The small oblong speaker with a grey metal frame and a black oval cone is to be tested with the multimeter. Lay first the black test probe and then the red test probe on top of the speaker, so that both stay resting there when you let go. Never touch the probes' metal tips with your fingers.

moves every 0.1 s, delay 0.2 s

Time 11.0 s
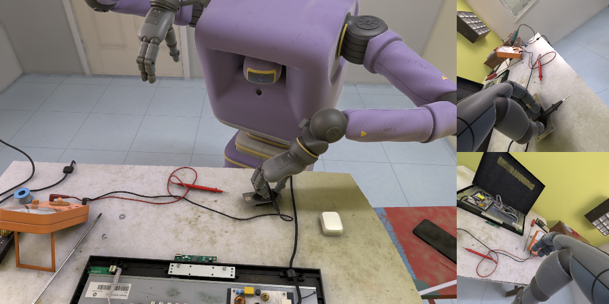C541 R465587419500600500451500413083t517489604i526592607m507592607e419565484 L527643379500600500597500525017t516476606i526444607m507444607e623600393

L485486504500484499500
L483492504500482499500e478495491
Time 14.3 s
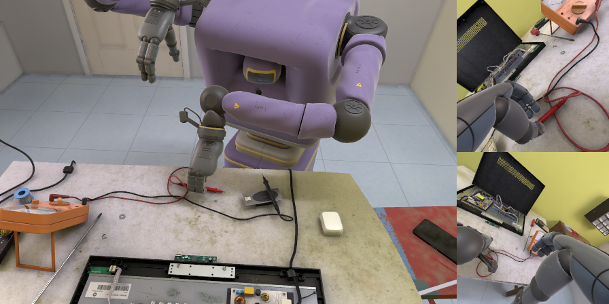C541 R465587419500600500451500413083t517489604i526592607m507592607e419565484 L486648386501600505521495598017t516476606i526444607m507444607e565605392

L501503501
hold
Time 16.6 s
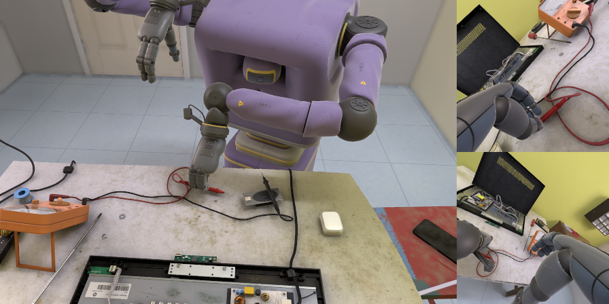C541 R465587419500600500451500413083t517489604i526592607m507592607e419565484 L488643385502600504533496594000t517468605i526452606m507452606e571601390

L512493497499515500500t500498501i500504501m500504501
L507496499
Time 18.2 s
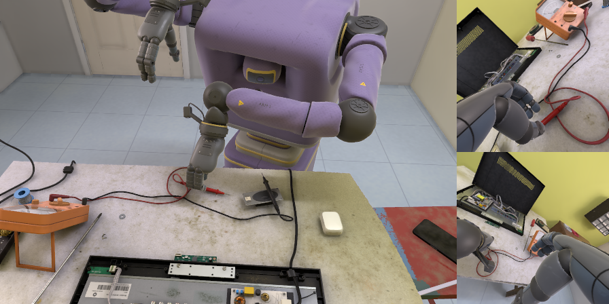C541 R465587419500600500451500413083t517489604i526592607m507592607e419565484 L486645386502600505531495595016t517476606i526444606m507444606e568603391

L501509500
L501508500
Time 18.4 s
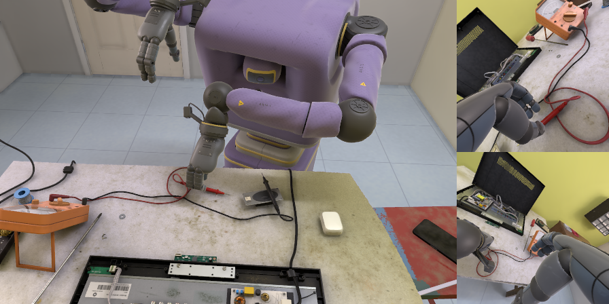C541 R465587419500600500451500413083t517489604i526592607m507592607e419565484 L486646386502600505531495595016t517476606i526444606m507444606e568604391

L501507500
L501506500
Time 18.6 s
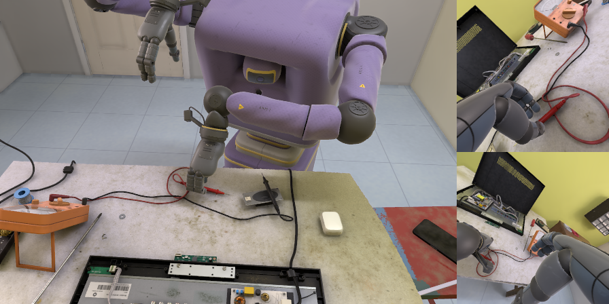C541 R465587419500600500451500413083t517489604i526592607m507592607e419565484 L486648386501600505531495595016t517476606i526444606m507444606e568605392

L501503501
hold
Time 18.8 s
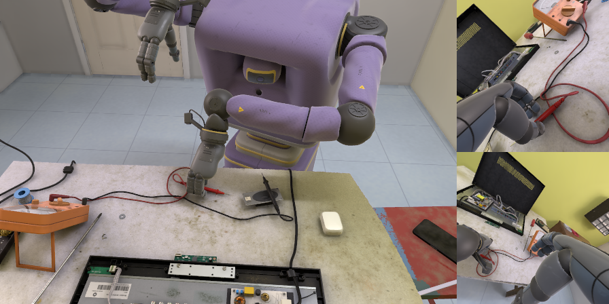C541 R465587419500600500451500413083t517489604i526592607m507592607e419565484 L486650386502600505531495595016t517476606i526444606m507444606e568606392

hold
hold
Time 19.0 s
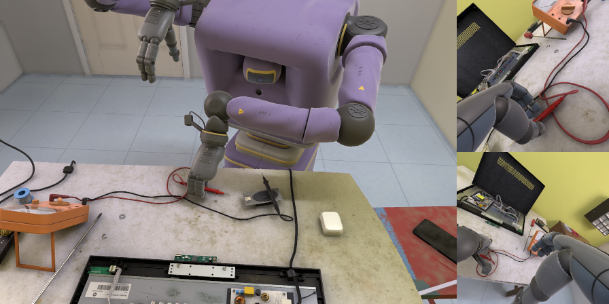C541 R465587419500600500451500413083t517489604i526592607m507592607e419565484 L486650386501600505531495595016t517476606i526444606m507444606e568606392

Lt500494500i500505500m500505500
hold
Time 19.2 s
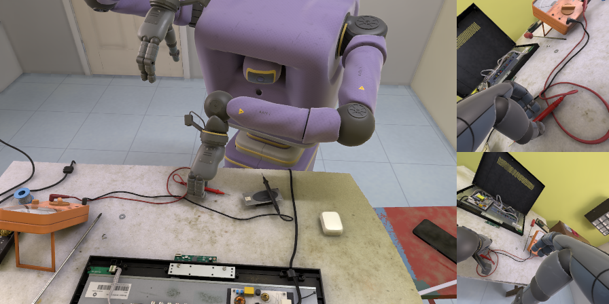C541 R465587419500600500451500413083t517489604i526592607m507592607e419565484 L486650386501600505531495595016t517476606i526444606m507444606e568606392

hold
Lt500501500i500505500m500505500
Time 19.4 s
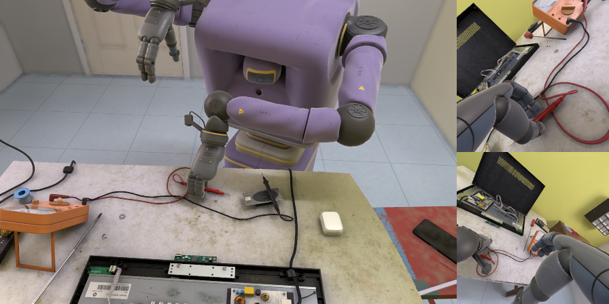C541 R465587419500600500451500413083t517489604i526592607m507592607e419565484 L486650386501600504531495595013t517474606i526446606m507446606e568606392

Li500500501m500505500
Li500499500m500505500
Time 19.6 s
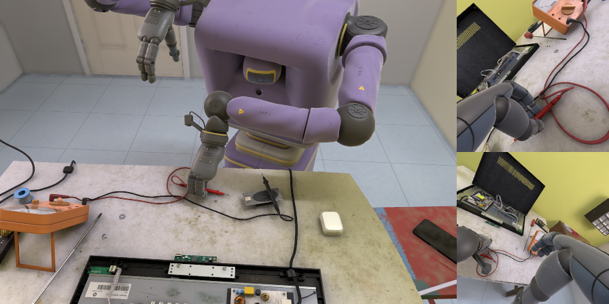C541 R465587419500600500451500413083t517489604i526592607m507592607e419565484 L486650386501600504531495595008t517471606i526448606m507448606e568606392

Lm500506500
hold
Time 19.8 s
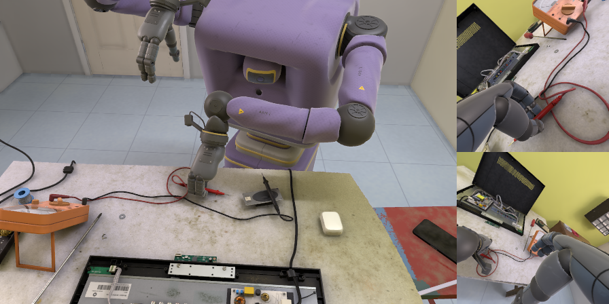C541 R465587419500600500451500413083t517489604i526592607m507592607e419565484 L486650386501600504531495595008t517473606i526449607m507449607e568606392

hold
hold
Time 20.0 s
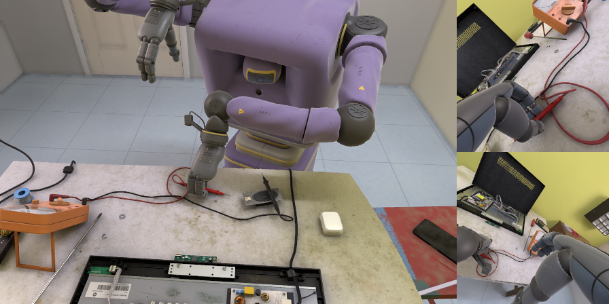C541 R465587419500600500451500413083t517489604i526592607m507592607e419565484 L486650386501600504531495595008t517474606i526450607m507450607e568606392

Lt500497499i500502499m500501499
Lt500495499i500503499m500502499
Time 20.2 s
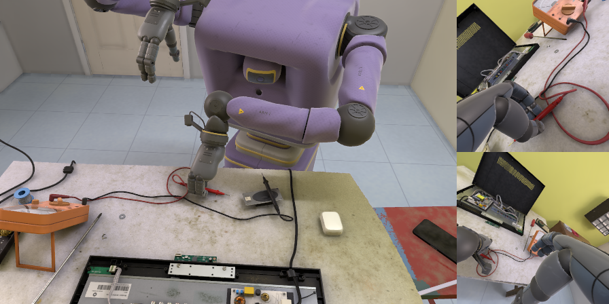C541 R465587419500600500451500413083t517489604i526592607m507592607e419565484 L486650386501600504531495595008t517474606i526450607m507450607e568606392

hold
Li500503499
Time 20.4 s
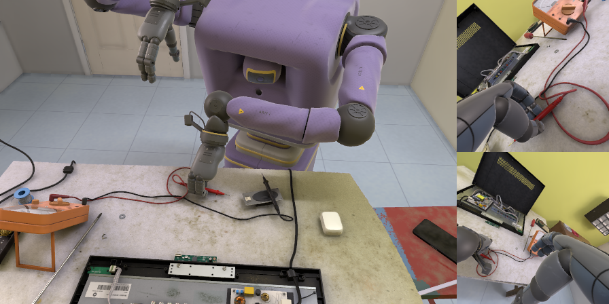C541 R465587419500600500451500413083t517489604i526592607m507592607e419565484 L486650386501600504531495595007t517473606i526450607m507450607e568606392

hold
hold
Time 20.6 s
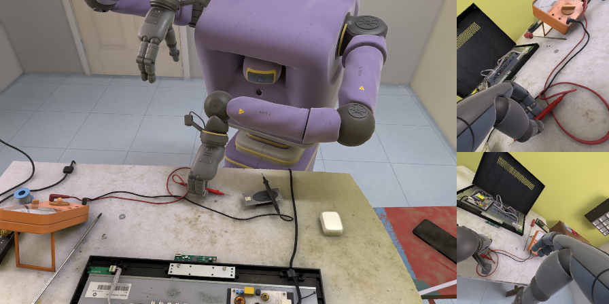C541 R465587419500600500451500413083t517489604i526592607m507592607e419565484 L486650386501600505531495595006t517473606i526450607m507450607e568606392

L501495501
L502490501501502500500e500492498
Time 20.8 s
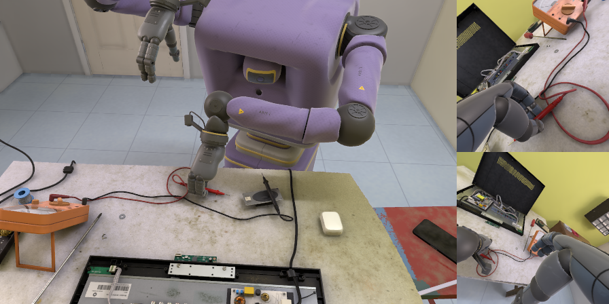C541 R465587419500600500451500413083t517489604i526592607m507592607e419565484 L486650386501600505531495595006t517472606i526450607m507450607e568606392

L504483500500506500500
L507480499499511500500
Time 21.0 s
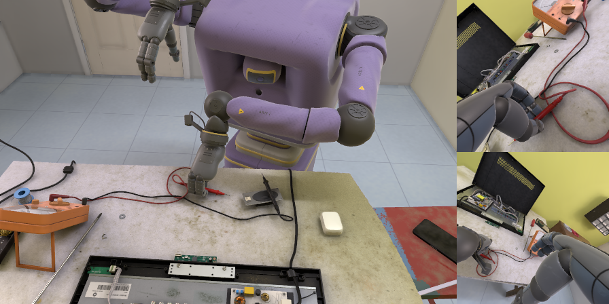C541 R465587419500600500451500413083t517489604i526592607m507592607e419565484 L486649386502600505531495595006t517473606i526451607m507451607e568605391

L509482497499515500500
L510486497500517500500
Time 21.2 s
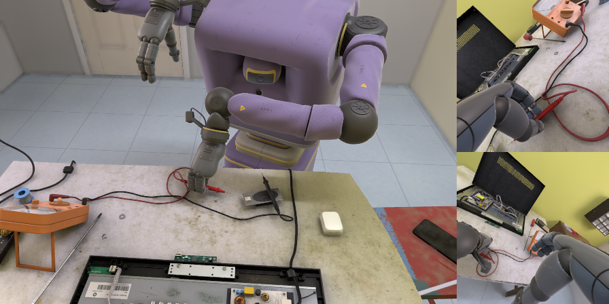C541 R465587419500600500451500413083t517489604i526592607m507592607e419565484 L487646386502600505537495593006t517473606i526451607m507451607e571602390

L512488497500517501500
L514490496499517501500
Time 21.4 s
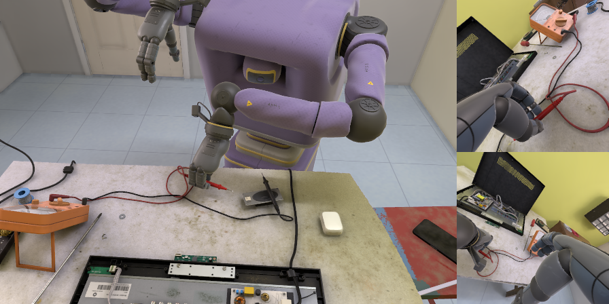C541 R465587419500600500451500413083t517489604i526592607m507592607e419565484 L489643385503600504547495588006t517473606i526451607m507451607e575601389

L518493495499517501500
L521495494500517501500
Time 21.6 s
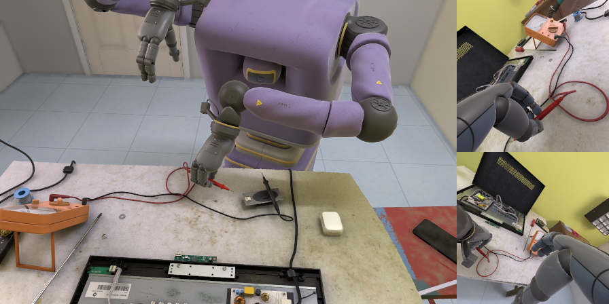C541 R465587419500600500451500413083t517489604i526592607m507592607e419565484 L492640384502600503558496581006t517473606i526451607m507451607e581600387

L524496493500517501500
L526497492499517501500e535497500
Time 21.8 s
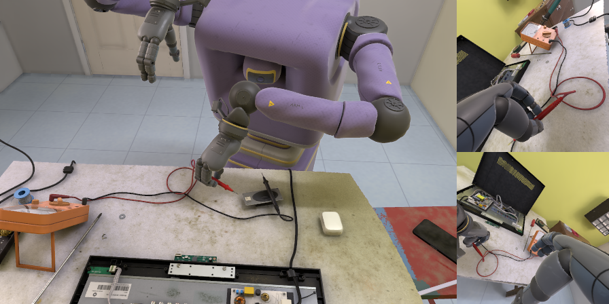C541 R465587419500600500451500413083t517489604i526592607m507592607e419565484 L496639383502600502568497573006t517473606i526451607m507451607e588600387

L527499492499517501500
L526500492500517501500
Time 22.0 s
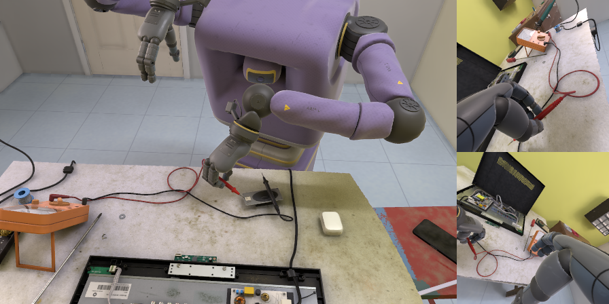C541 R465587419500600500451500413083t517489604i526592607m507592607e419565484 L501639381502600502577498564006t517473606i526451607m507451607e595600387

L524501493500517500500
L521502494500518500500
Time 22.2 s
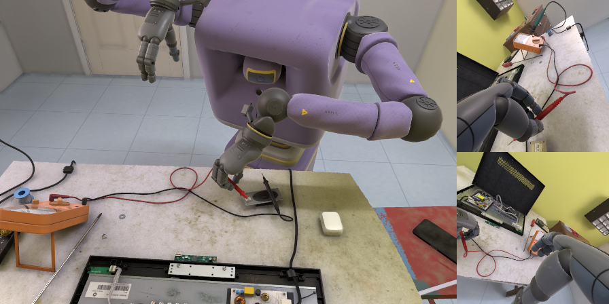C541 R465587419500600500451500413083t517489604i526592607m507592607e419565484 L508639378501600501586499551006t517473606i526451607m507451607e603599387

L518504495500518501500
L515505495499516501500
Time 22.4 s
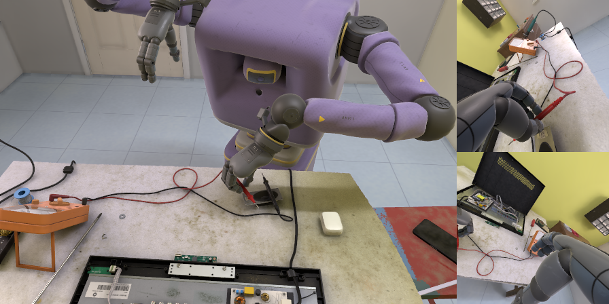C541 R465587419500600500451500413083t517489604i526592607m507592607e419565484 L511639377501600501591499542006t517473606i526451607m507451607e608600388

L510504497499513500500
L506502499500509500500
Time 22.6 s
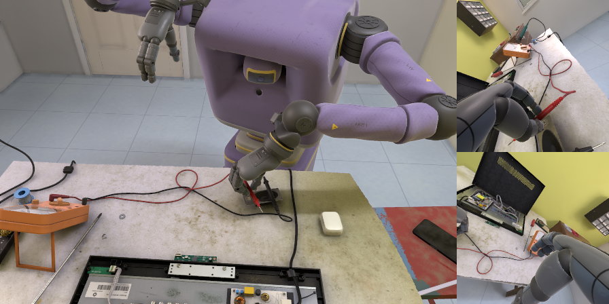C541 R465587419500600500451500413083t517489604i526592607m507592607e419565484 L516641376500600500596500527006t517473606i526451607m507451607e612600389

L503501500500505500500
hold
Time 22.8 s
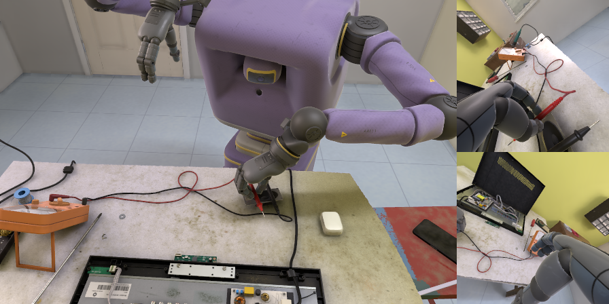C541 R465587419500600500451500413083t517489604i526592607m507592607e419565484 L517641375500600500598500521006t517473606i526451607m507451607e613601389

hold
hold
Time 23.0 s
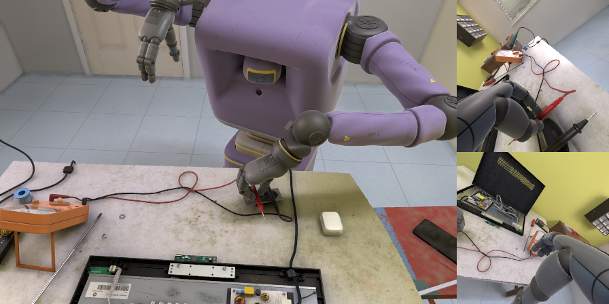C541 R465587419500600500451500413083t517489604i526592607m507592607e419565484 L517642375500600500598500518006t517473606i526451607m507451607e613601389

hold
hold
L500498502
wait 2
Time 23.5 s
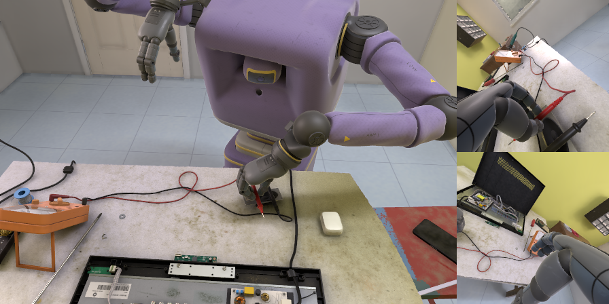C541 R465587419500600500451500413083t517489604i526592607m507592607e419565484 L517642375500600500598500519006t517473606i526451607m507451607e613601389

L500499501
hold
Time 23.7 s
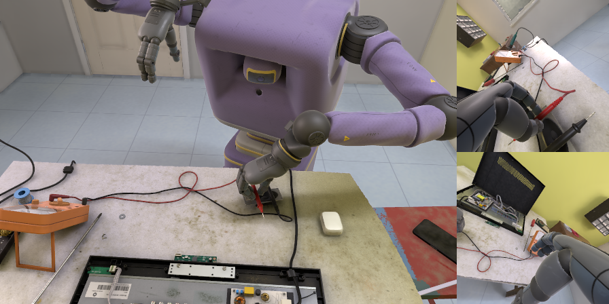C541 R465587419500600500451500413083t517489604i526592607m507592607e419565484 L517642375500600500598500519006t517473606i526451607m507451607e613601389

hold
L501500502500497500500
L502501503500494500500
L503502503500494500500
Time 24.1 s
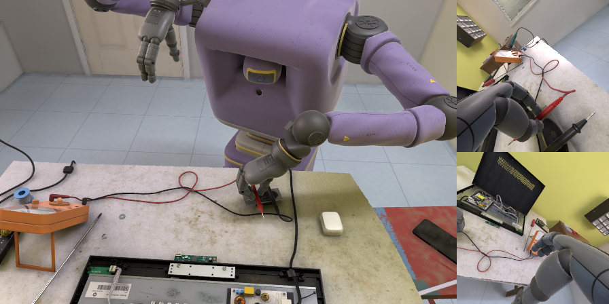C541 R465587419500600500451500413083t517489604i526592607m507592607e419565484 L517642375500600500598500520006t517473606i526451607m507451607e613601389

L502503502500494500500
L501504502
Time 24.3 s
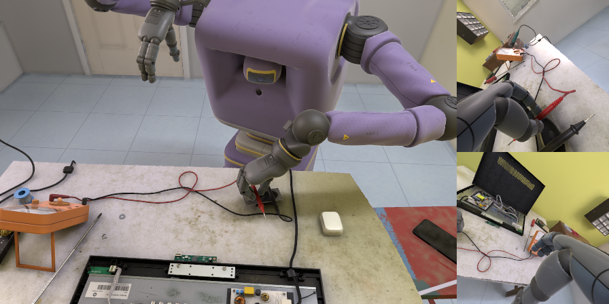C541 R465587419500600500451500413083t517489604i526592607m507592607e419565484 L518643376500600500597500525006t517473606i526451607m507451607e614601390

L501504501
L501502501
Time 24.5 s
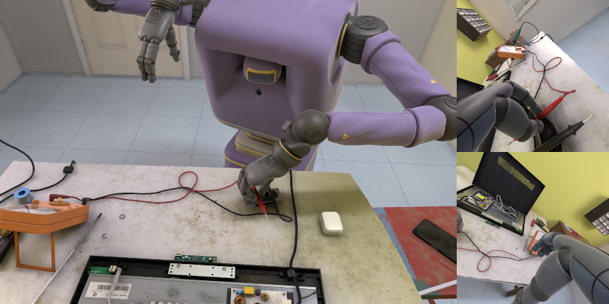C541 R465587419500600500451500413083t517489604i526592607m507592607e419565484 L518644376500600500596500528006t517473606i526451607m507451607e614602390

hold
hold
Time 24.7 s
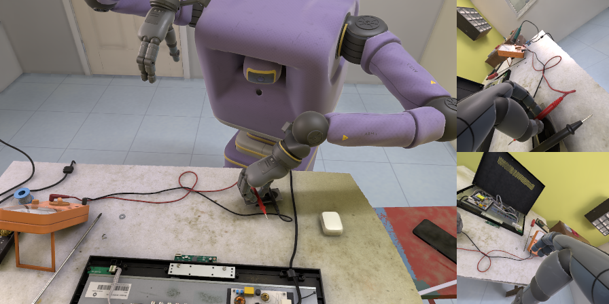C541 R465587419500600500451500413083t517489604i526592607m507592607e419565484 L518645376500600500596500528006t517473606i526451607m507451607e614602390

Lt501497499i500502499
Lt500499500i500501500m500501500
Lt500501500i500499500m500499500
Lt500503500i500496500m500496500
Lt500505500i500495500m500495500
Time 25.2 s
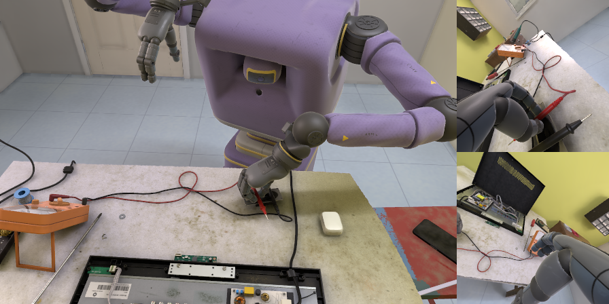C541 R465587419500600500451500413083t517489604i526592607m507592607e419565484 L518645376500600500596500528007t517473606i526450607m507450607e614602390

Lt500504500i500495500m500495500
Lt500501500i500496500m500496500
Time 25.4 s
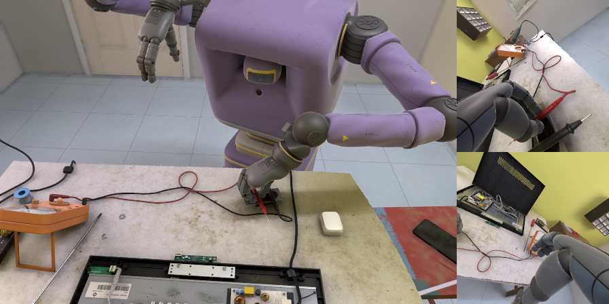C541 R465587419500600500451500413083t517489604i526592607m507592607e419565484 L518645376500600500596500528011t517474606i526448607m507448607e614602390

L500499501
L500498501
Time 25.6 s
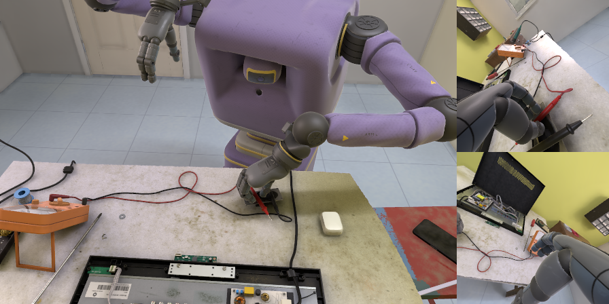C541 R465587419500600500451500413083t517489604i526592607m507592607e419565484 L518645376500600500596500528016t516477606i526445607m507445607e614602390

L500494501
L500487501t500505500i500495500m500495500e499492498
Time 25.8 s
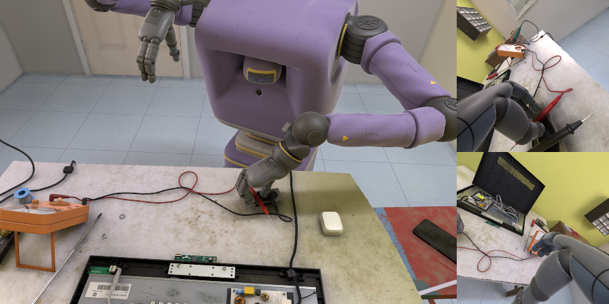C541 R465587419500600500451500413083t517489604i526592607m507592607e419565484 L518645376500600500596500528017t517477606i526444607m507444607e614602390

L502479502t500513500i500487500m500487500
L504472502
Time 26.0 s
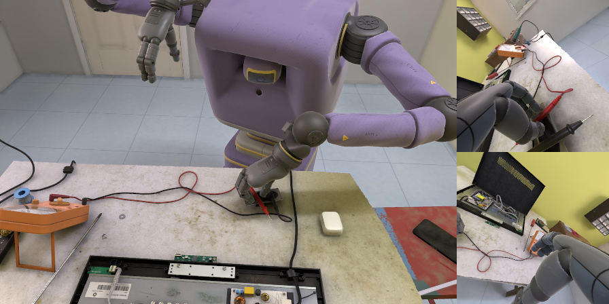C541 R465587419500600500451500413083t517489604i526592607m507592607e419565484 L518644376500600500596500528018t517477606i526443607m507443607e614601390

L509465504
L514461505
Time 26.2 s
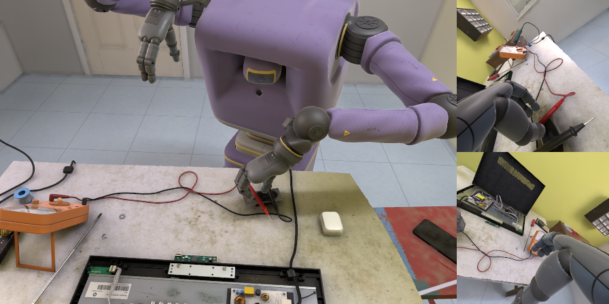C541 R465587419500600500451500413083t517489604i526592607m507592607e419565484 L519639376500600500596500528032t517483606i526436607m507436607e615598390

L516461506
L515465506i500499500m500499500
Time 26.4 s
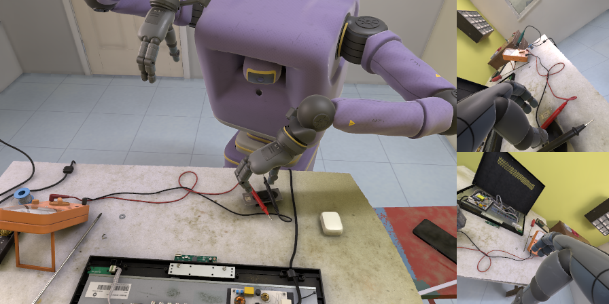C541 R465587419500600500451500413083t517489604i526592607m507592607e419565484 L521631377500600500596500528042t516488606i526431607m507431607e617595390

L510474504
L506484503
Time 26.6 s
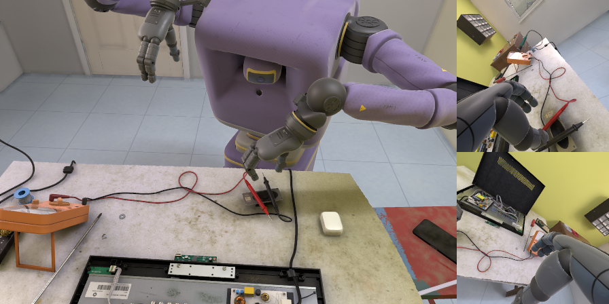C541 R465587419500600500451500413083t517489604i526592607m507592607e419565484 L524623378500600500596500528043t516489606i526431607m507431607e620592391

L503491502
hold
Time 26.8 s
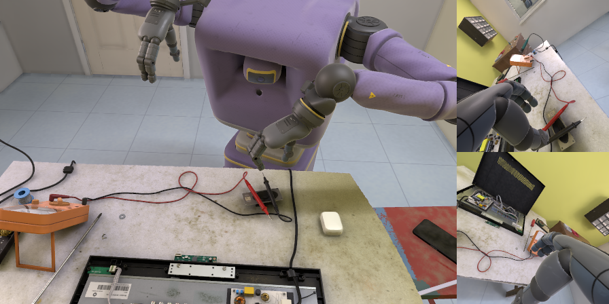C541 R465587419500600500451500413083t517489604i526592607m507592607e419565484 L526619378500600500596500528044t516489606i526430607m507430607e621591391

hold
hold
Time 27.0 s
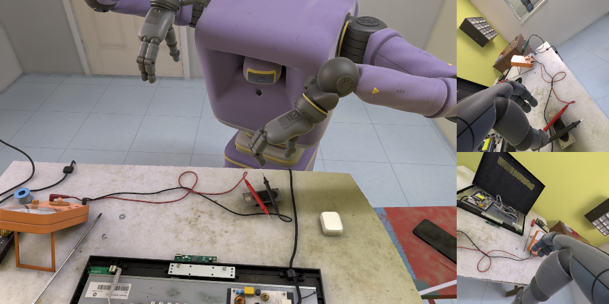C541 R465587419500600500451500413083t517489604i526592607m507592607e419565484 L527617379500600500596500528044t516489606i526430607m507430607e621590391

hold
hold
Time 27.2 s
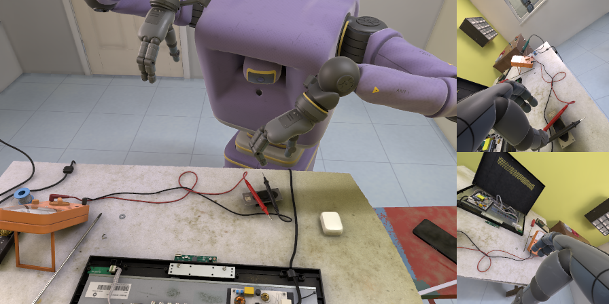C541 R465587419500600500451500413083t517489604i526592607m507592607e419565484 L527617379500600500596500528044t516489606i526430607m507430607e621590391

hold
L500499501
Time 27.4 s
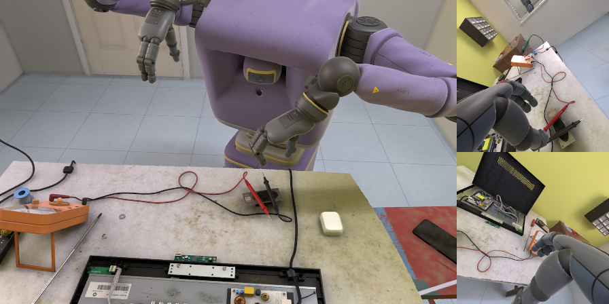C541 R465587419500600500451500413083t517489604i526592607m507592607e419565484 L527617379500600500596500528044t516489606i526430607m507430607e621590391

hold
hold
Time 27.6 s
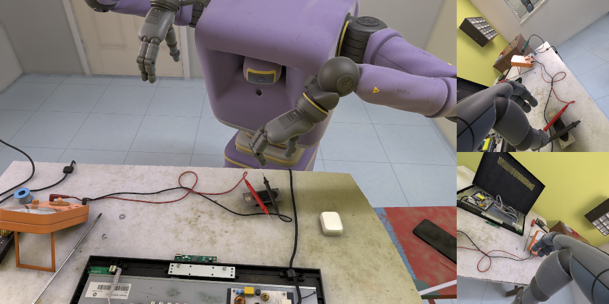C541 R465587419500600500451500413083t517489604i526592607m507592607e419565484 L527617379500600500596500528044t516489606i526430607m507430607e621590391

hold
hold
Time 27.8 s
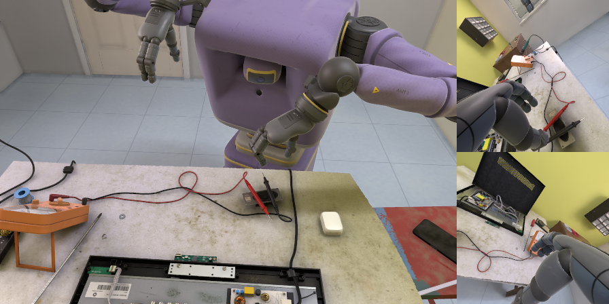C541 R465587419500600500451500413083t517489604i526592607m507592607e419565484 L527617379500600500596500528044t516489606i526430607m507430607e621590391

done
